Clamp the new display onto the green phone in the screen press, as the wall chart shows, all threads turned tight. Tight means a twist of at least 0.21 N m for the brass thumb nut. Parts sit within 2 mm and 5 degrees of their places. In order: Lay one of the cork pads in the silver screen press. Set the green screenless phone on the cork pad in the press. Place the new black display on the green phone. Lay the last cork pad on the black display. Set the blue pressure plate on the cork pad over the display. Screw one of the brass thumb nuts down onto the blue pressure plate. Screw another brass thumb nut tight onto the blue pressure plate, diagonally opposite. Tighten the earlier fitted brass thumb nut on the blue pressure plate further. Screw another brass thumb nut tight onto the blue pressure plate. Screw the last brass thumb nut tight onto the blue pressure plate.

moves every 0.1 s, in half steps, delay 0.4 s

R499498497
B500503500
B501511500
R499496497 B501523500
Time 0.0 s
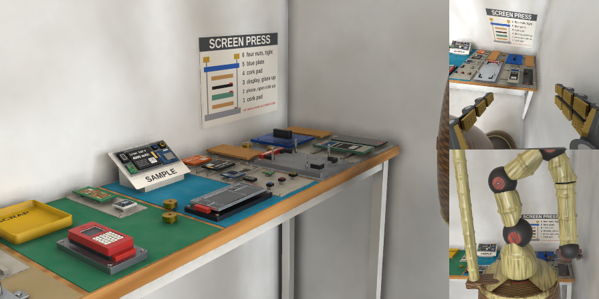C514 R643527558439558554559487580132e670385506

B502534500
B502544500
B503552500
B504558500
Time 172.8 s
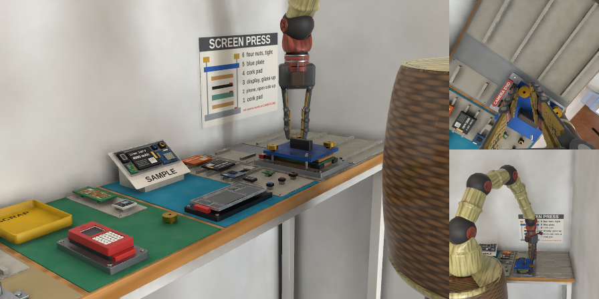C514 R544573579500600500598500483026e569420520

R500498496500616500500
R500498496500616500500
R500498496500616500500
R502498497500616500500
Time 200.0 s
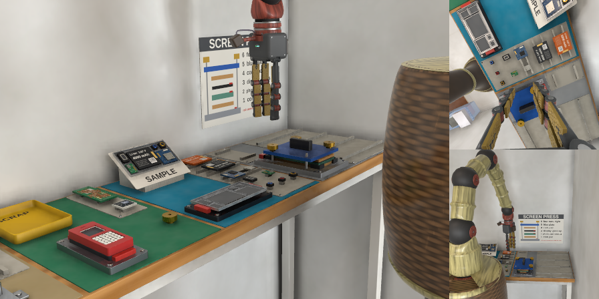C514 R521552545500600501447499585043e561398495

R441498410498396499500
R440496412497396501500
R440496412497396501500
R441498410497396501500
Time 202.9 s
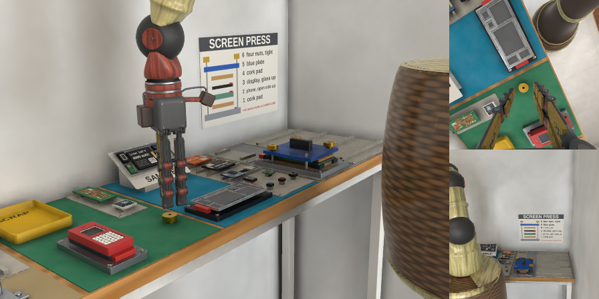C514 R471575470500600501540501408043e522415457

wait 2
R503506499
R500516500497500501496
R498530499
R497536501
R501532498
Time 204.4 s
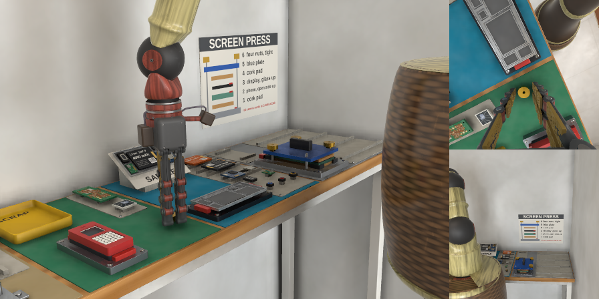C514 R470584470500600499540500408039e518422459

hold
hold
hold
R503496499500500500493
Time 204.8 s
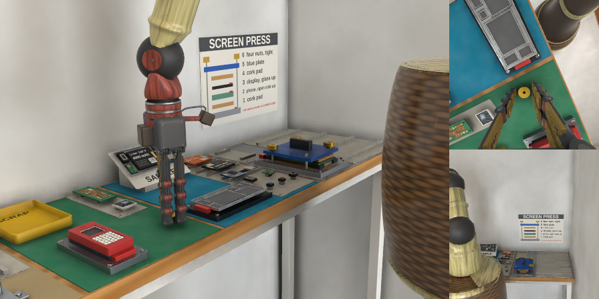C514 R470584470500600500540500408034e518422459

R503496499500500500504
hold
hold
hold
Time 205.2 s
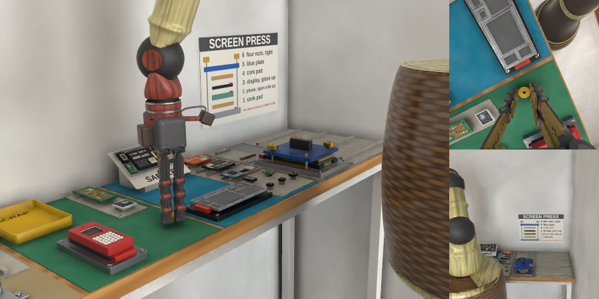C514 R470584470500600500540499408026e518422458

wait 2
R503484502
R503468502
R502440501
R504416500
R508392507500496500500
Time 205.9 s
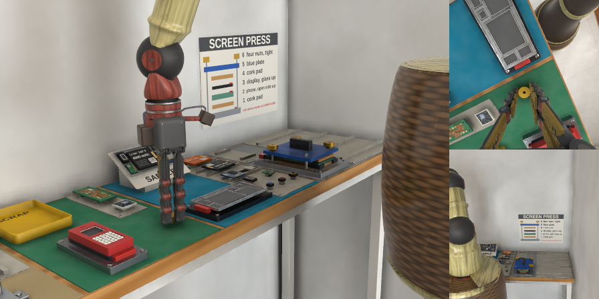C514 R470584470500600500540499408026e518422458

R519384515500490500500
R537398535500480500500
R559424555501470498500
R581458575499458497500
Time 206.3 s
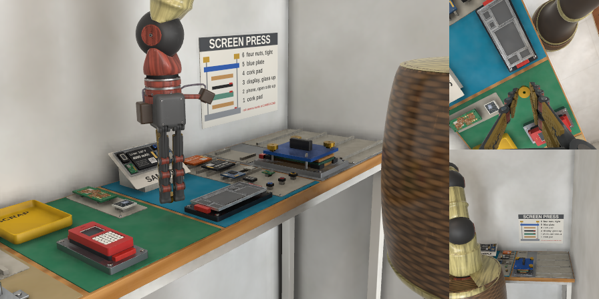C514 R471571470500600500540500408026e522414457

R596480590501448498500
R603494597501444498500
R605496598501442498500
R604496595501442498500
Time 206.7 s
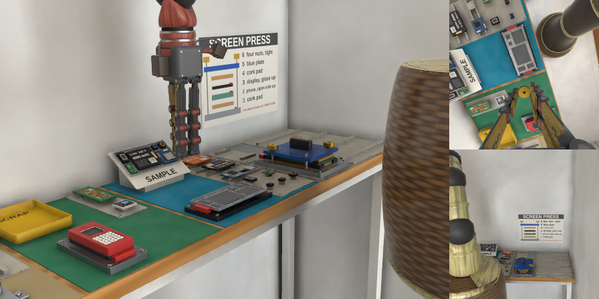C514 R479553478499600500554500416026e535398459

R604498595503442499500
R604498595503444499500
R605498598503444499500
R605498598501442498500
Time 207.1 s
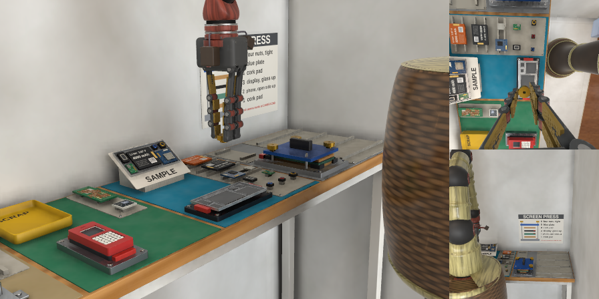C514 R499552498500600499582500443026e546394469

R603498597501442498500
R602504596503444499500
R596512590503448499500
R580534574503456499500
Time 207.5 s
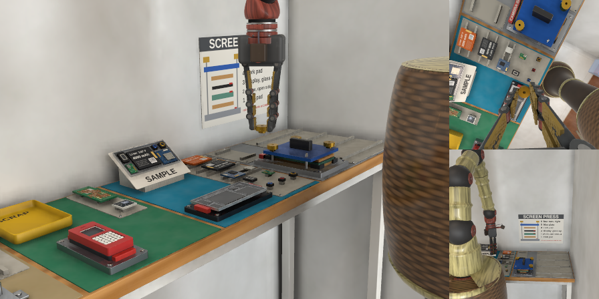C514 R519552517499600500598501479026e557392480

R560556556501468498500
R535566532501480498500
R517562514503490499500
R505544503
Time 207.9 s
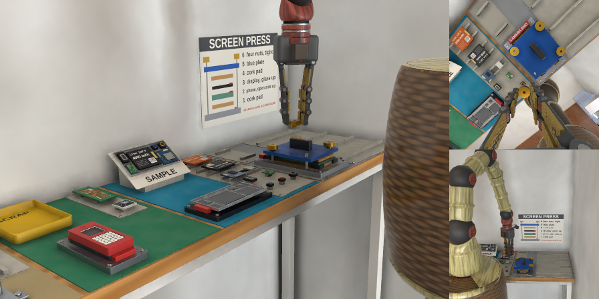C514 R539554536499600499599501517026e567393491

R502528497
hold
hold
hold
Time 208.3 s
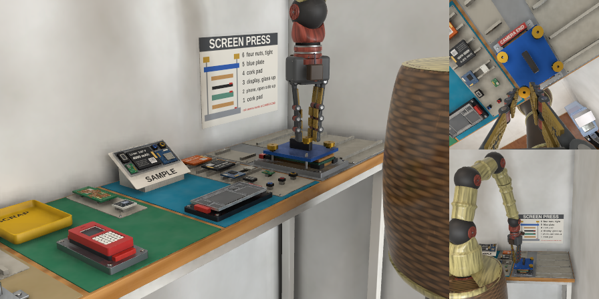C514 R546567543500600499596501529026e569403502

R501498498
hold
hold
R499498497
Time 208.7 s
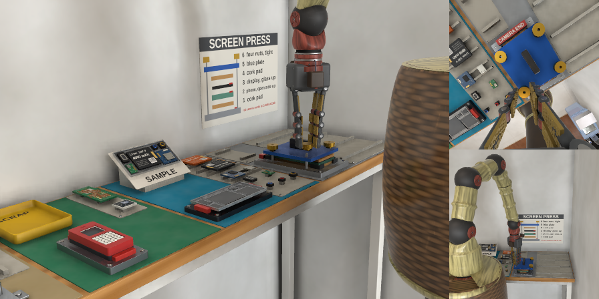C514 R546570543499600500596500529026e568405503

R499498495
hold
hold
hold
hold
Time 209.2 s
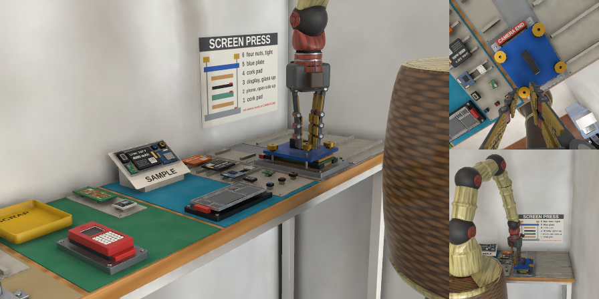C514 R546570543500600500596500529026e568406503

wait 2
R502498497
R506504497
R509508496501518498500
R506506497501552498500
R502504497500578500500
R499502497500588500500
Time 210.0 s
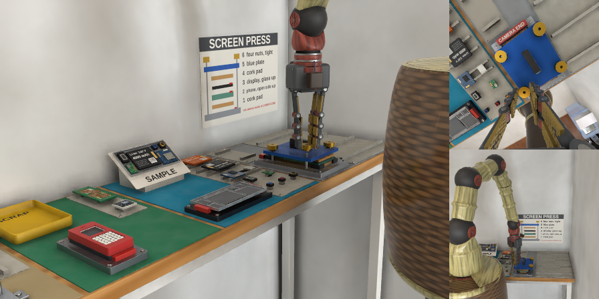C514 R545570542500600500596500529026e568406503

R500504496500588500500
R502504497500590500500
R502502497500590500500
R502502497500590500500
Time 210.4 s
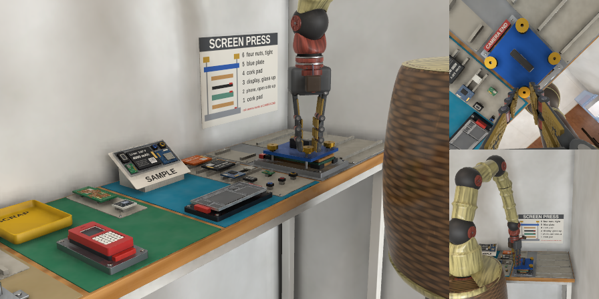C514 R546572542500600500600500499026e567407504

R501502498500590500500
R502502497500590500500
R502502497498590499500
R502500497498588499500
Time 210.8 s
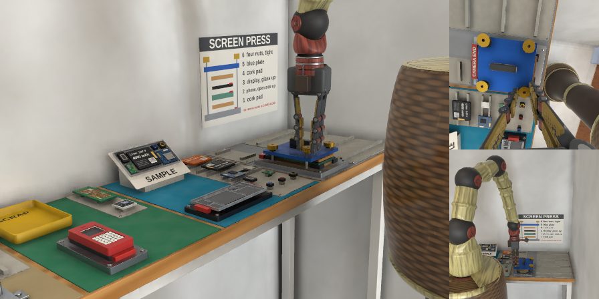C514 R546572542500600500580500440026e568407504

R502502497500588500500
R501502498501590498500
R502500497501590498500
R501500498500590500500
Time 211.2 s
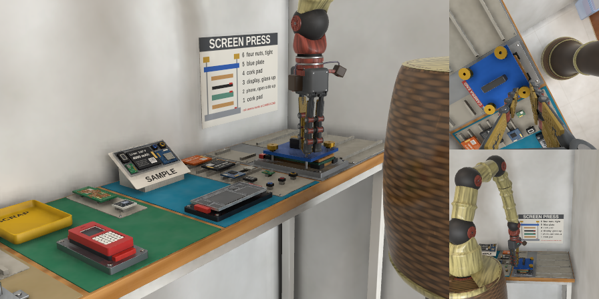C514 R546572542500600500530500405026e567407504

R501500498502590501500
R503500499500590500500
R502502497500588500500
R501500498500588500500
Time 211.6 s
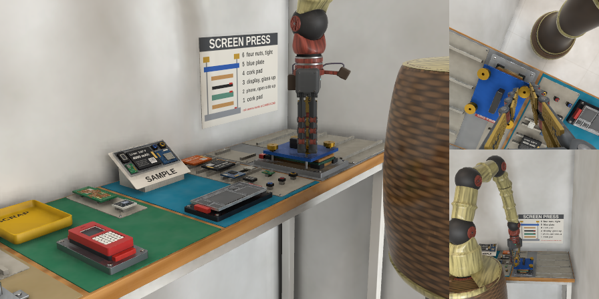C514 R546572542501600500468500405026e567407504

R501500498500590500500
R501500498500590500500
R501500498503590499500
R501502498503590499500
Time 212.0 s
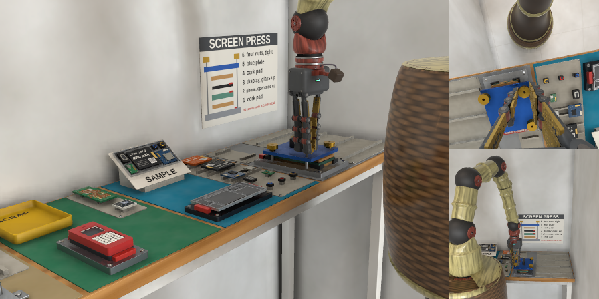C514 R546572542500600500419500442026e568407504

R501502498500590500500
R501500498500590500500
R501500498500590500500
R501500498502588501500
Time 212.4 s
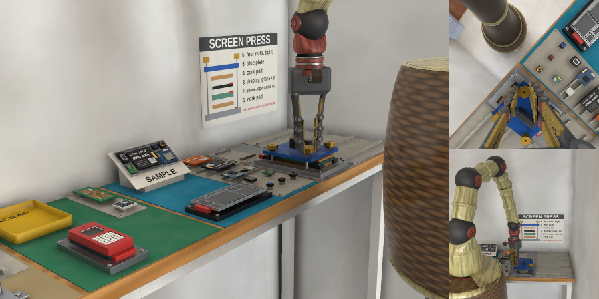C514 R547572542500600500400500501026e568407504

R501500498502588501500
R501500498501590498500
R499500497501590498500
R499500497500590500500
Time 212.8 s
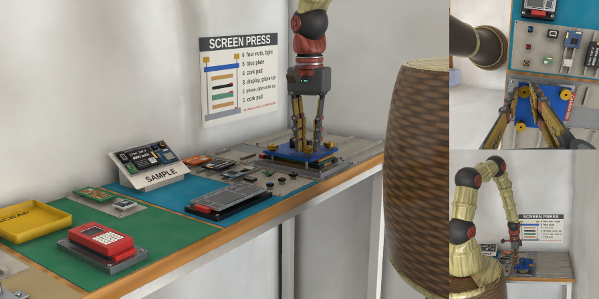C514 R546572542500600500420501560026e568407504

R501500498502590501500
R501500498500590500500
R501500498500588500500
R501500498501588498500
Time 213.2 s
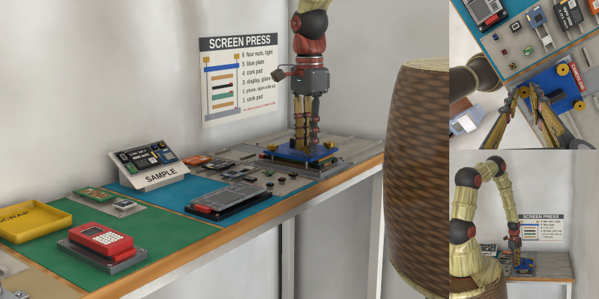C514 R546572542501600500471500596026e567407504

R501502498503590499500
R501502498503584499500
R501502498500554500500
R501500498500522500500
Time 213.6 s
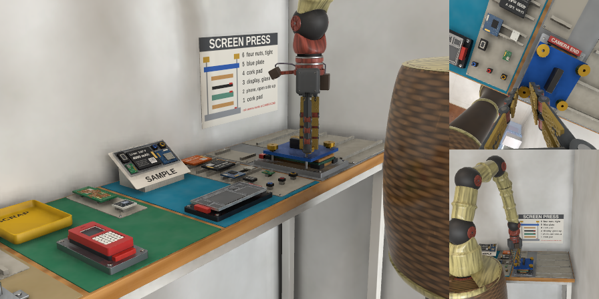C514 R546572542500600499532501595026e568407504

hold
R501500498500500500500
hold
hold
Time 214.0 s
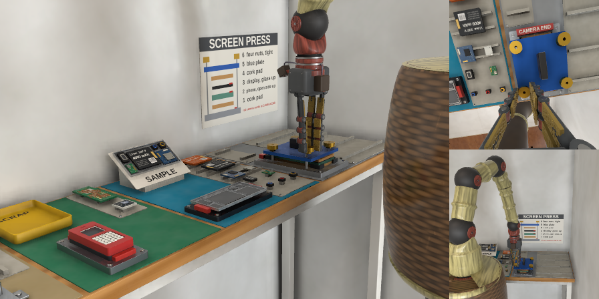C514 R546572542500600500576500564026e568407504

R501502498
hold
hold
R501500498
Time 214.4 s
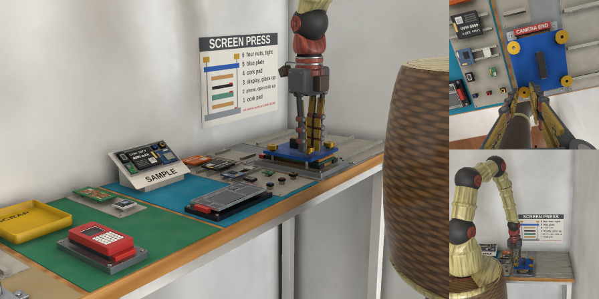C514 R546572542500600500578500563026e568407504

hold
R504500498
R502502497
R499500497
R498500496
R499502497
R498502499
R500500500
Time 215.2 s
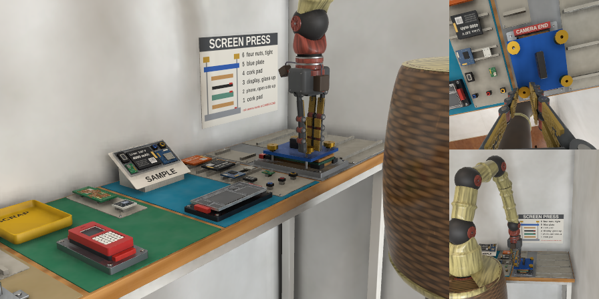C514 R546572542500600500578500563026e568407504

R502500501
hold
R503500502
R504500500
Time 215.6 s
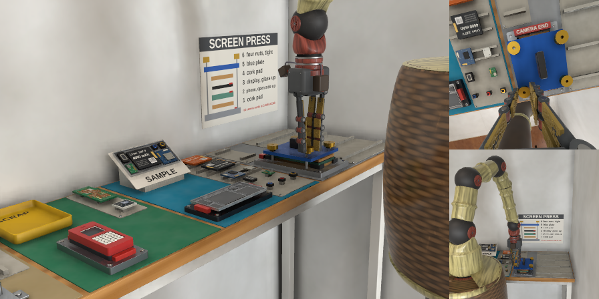C514 R546572542500600500578500562026e567407504

R506500497
hold
R502502492
R503500490
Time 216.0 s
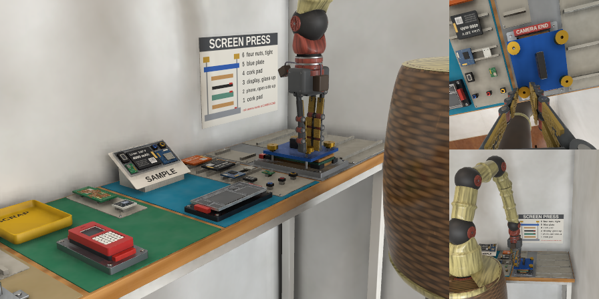C514 R546572542500600500578500563026e568408504

R502502489
R499502490
R495500493
R495502493
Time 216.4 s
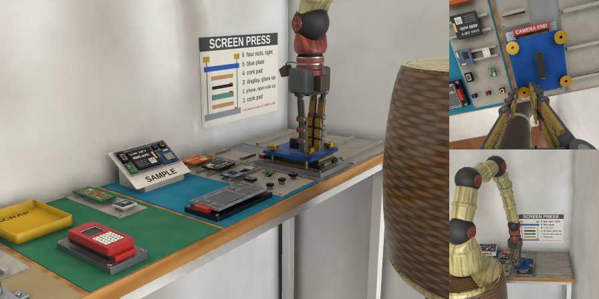C514 R547572542500600500578500562026e568407504

R495502497
R496500500
hold
R498500503
